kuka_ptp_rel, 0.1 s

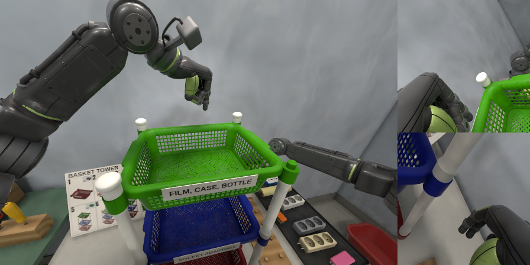R joints 94 56 -102 82 109 -48 -26, 570 -277 257, 0 -1 -100, 70 71 -1, 54, tips 15 12 124, 24 81 125, 6 82 125, -10 40 66, -22 39 60. L joints 112 16 -60 84 86 -78 26, 476 -64 626, 19 -22 -96, -63 72 -29, 0, tips 21 -44 80, 18 -47 124, 6 -44 74, -10 -40 66, -22 -39 59. Torso joints 464. Base. Head -6 26. Camera 116 -11 724, 89 -9 -44, -10 -99 0

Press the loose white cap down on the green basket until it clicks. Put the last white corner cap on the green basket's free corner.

R: PTP_REL {A1 -3.38, A2 -0.51, A3 -0.12, A4 -1.69, A5 0.57, A6 2.74, A7 -2.56}
R: GRIP(54.6)
L: PTP_REL {A1 1.35, A2 -3.77, A3 -2.04, A4 -5.41, A5 -0.11, A6 1.91, A7 -0.56}
